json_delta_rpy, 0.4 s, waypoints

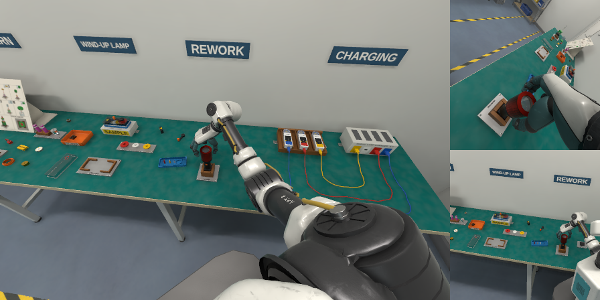R 551 -275 156, 1 -1 -100, 47 88 -1, 58, tips 15 10 125, 24 83 126, 6 83 126, -10 41 65, -22 39 59. Base. Head -34 47. Camera 58 -49 758, 56 -37 -74, -55 -83 0

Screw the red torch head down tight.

{"arm": {"position": {"x": -1.2, "y": 0.5, "z": 1.7}, "rotation": {"roll": 0.5, "pitch": 0.5, "yaw": 22.1}, "grip": 0.46, "thumb": {"thumb_x": 0.1, "thumb_y": 4.6, "thumb_z": 0.0}, "index": {"index_x": 0.0, "index_y": -8.5, "index_z": 0.0}, "middle": {"middle_x": 0.0, "middle_y": -9.4, "middle_z": 0.0}, "ring": {"ring_x": 0.0, "ring_y": 0.0, "ring_z": -0.4}, "little": {"little_x": 0.4, "little_y": 0.1, "little_z": -0.5}}, "base": {"forward": -0.1, "left": -0.3, "turn_left": 0.0}}
